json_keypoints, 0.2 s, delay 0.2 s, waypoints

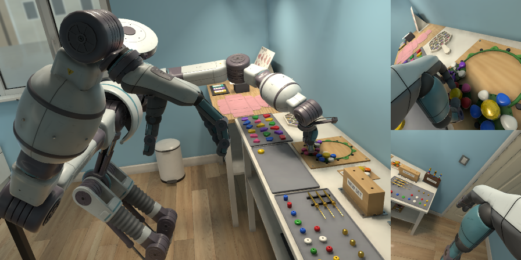R 475 -703 1299, 0 0 -100, 100 0 0, 119, tips 21 -14 152, 30 130 154, 6 130 155. L 844 82 876, 0 1 -100, -7 -100 -1, 12, tips 23 -35 132, 26 -81 136, 9 -54 86. Camera 611 -1231 1546, -19 91 -37, 98 15 -13
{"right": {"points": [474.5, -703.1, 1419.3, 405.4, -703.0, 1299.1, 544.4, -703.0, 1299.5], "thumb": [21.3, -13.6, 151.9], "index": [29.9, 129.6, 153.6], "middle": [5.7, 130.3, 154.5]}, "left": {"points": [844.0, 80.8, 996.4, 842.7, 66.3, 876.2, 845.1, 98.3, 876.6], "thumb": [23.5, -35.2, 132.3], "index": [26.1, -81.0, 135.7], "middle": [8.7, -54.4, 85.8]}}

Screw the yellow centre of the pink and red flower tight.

{"right": {"points": [475.4, -702.0, 1419.7, 406.3, -702.1, 1299.5, 545.3, -701.8, 1299.9], "thumb": [21.2, -13.5, 151.9], "index": [30.0, 129.5, 153.6], "middle": [5.7, 130.2, 154.5]}, "left": {"points": [848.6, 84.6, 994.4, 839.0, 79.9, 874.5, 856.2, 90.2, 874.4], "thumb": [24.1, -36.8, 131.6], "index": [26.8, -77.1, 134.5], "middle": [8.7, -54.4, 85.6]}}
